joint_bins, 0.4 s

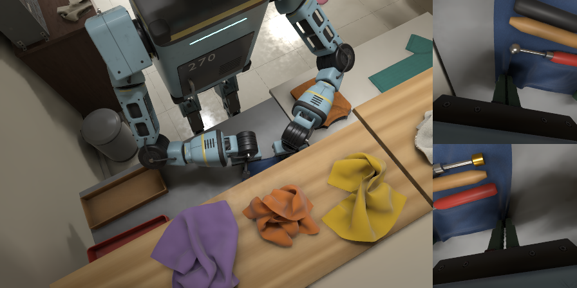R joints 46 15 -68 97 36 -96 85, 348 -33 15, 1 0 -100, -29 -96 0, 6. L joints 56 29 -75 96 50 -86 46, 396 125 15, 0 0 -100, -30 -95 0, 2. Torso joints 498. Base. Camera 610 -234 1045, -35 13 -93, 47 88 -6

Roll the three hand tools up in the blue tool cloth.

127 130 127 132 129 126 126 13 125 130 129 135 127 125 136 8 128 128 128 128
